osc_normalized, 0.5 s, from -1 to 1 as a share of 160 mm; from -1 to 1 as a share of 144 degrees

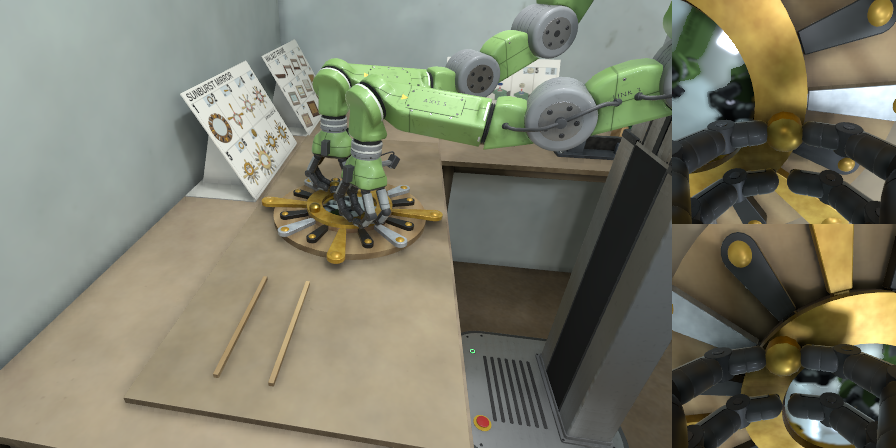R 586 -11 856, 2 7 -100, -98 22 0, 19, tips 18 -18 131, 18 17 131, -18 10 128, -18 -9 128. L 501 126 856, 5 5 -100, -72 70 0, 19, tips 19 18 131, 18 -17 132, -18 -11 129, -18 10 129. Base. Camera 420 865 1304, 15 -84 -52, -98 -17 0

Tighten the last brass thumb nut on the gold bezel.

[0.080, -0.092, -0.001, 0.001, 0.002, -0.436, 0.93, 0.000, 0.012, -0.008, 0.000, -0.019, -0.011, 0.000, -0.022, -0.011, 0.000, 0.015, -0.007, 0.022, -0.117, 0.001, 0.000, -0.001, -0.421, 0.95, -0.005, -0.015, -0.013, 0.000, 0.038, -0.023, 0.000, 0.034, -0.015, 0.000, -0.033, -0.014, 0.000, 0.000, 0.000]
